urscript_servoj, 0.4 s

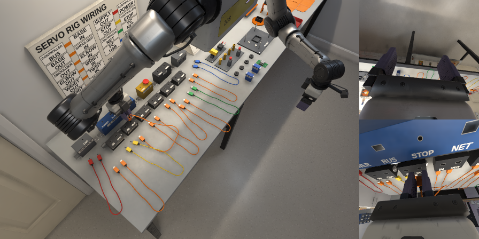R joints -32 53 -96 98 -62 -69 131, -198 -306 858, 33 0 -94, 0 100 0, 15. L joints 11 25 -32 104 27 -99 36, 403 197 944, 0 0 -100, 0 -100 0, 94. Torso joints 571. Base. Camera 339 -601 1760, -32 40 -86, 79 61 0
servoj([-0.5531, 0.9205, -1.6757, 1.7091, -1.0843, -1.2033, 2.2823]) # right
rq_move(215) # right
servoj([0.1840, 0.4314, -0.5636, 1.8233, 0.4682, -1.7319, 0.6211]) # left
rq_move(0) # left
set_torso([0.571])
set_base([0.000, 0.000, 0.0000])

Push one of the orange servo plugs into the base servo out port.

servoj([-0.5583, 0.8346, -1.6952, 1.5382, -1.2234, -1.2946, 2.4123]) # right
rq_move(255) # right
servoj([0.1838, 0.4306, -0.5643, 1.8211, 0.4672, -1.7297, 0.6208]) # left
